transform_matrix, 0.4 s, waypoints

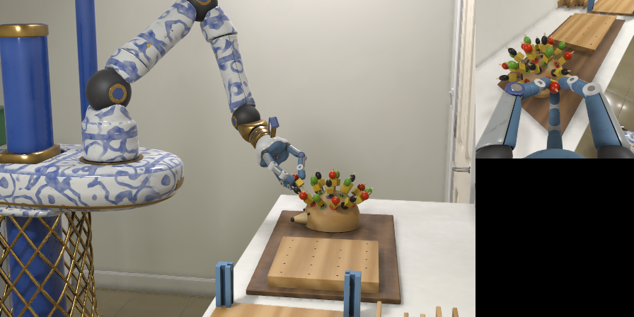R 527 -9 108, 61 -64 -47, -76 -29 -59, 15, tips 0 -16 147, 13 7 146, -13 7 147. Base. Camera 765 -1654 503, -22 95 -20, 98 22 -1
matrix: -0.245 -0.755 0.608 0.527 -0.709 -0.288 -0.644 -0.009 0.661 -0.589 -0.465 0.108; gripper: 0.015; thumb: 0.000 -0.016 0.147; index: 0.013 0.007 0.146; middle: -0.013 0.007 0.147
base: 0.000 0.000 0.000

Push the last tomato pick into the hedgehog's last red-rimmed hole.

matrix: -0.239 -0.747 0.620 0.534 -0.719 -0.293 -0.630 -0.012 0.652 -0.597 -0.468 0.102; gripper: 0.000; thumb: 0.000 -0.010 0.145; index: 0.009 0.005 0.144; middle: -0.006 0.002 0.143
